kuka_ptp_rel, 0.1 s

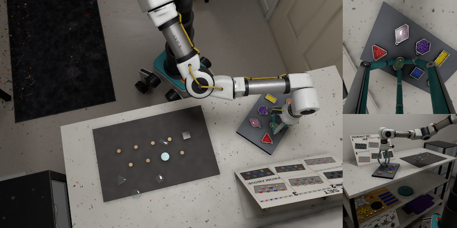R joints 53 17 -59 72 51 -94 -52, 652 -110 35, -1 0 -100, -11 99 0, 27, tips 0 -21 199, 17 9 199, -18 9 199. Torso joints 448. Base. Camera 544 -661 1242, -21 22 -95, 74 67 -1

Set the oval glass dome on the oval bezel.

GRIP(26.6)
SET_thumb({thumb_x 0.0, thumb_y -4.0, thumb_z 1.0})
SET_index({index_x 2.6, index_y 2.6, index_z 0.6})
SET_middle({middle_x -2.0, middle_y 2.1, middle_z 0.5})
